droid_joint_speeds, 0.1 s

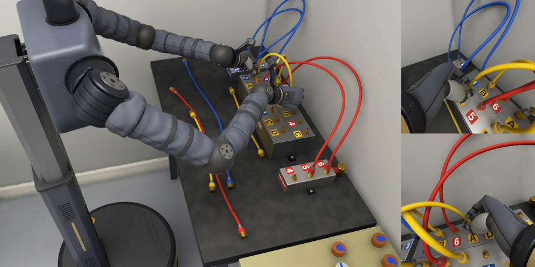R joints 49 22 -59 73 11 -40 113, 736 -74 998, 45 65 -61, 82 -58 -2, 0, tips 15 37 124, 16 59 125, 7 45 62, -10 42 56, -22 42 51. L joints 50 15 -63 81 0 -81 129, 686 73 997, 55 -32 -77, -51 -86 0, 1, tips 15 -34 124, 16 -56 125, 7 -45 63, -10 -43 56, -22 -42 51. Torso joints 821. Base. Camera 8 -914 1888, 28 63 -72, 91 -41 0

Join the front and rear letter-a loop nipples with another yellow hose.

[-0.02, -0.07, 0.00, -0.15, -0.04, 0.10, 0.00, 1.00, 0.000, 0.000, 0.000, 0.000, 0.000, 0.000, 0.000, 0.000, 0.000, 0.000, 0.000, 0.000, 0.000, 0.000, 0.000, -0.03, -0.04, -0.01, -0.14, -0.03, 0.11, 0.02, 1.00, 0.000, 0.000, 0.000, 0.000, 0.000, 0.000, 0.000, 0.000, 0.000, 0.000, 0.000, 0.000, 0.000, 0.000, 0.000, 0.000, 0.000, 0.000, 0.00]
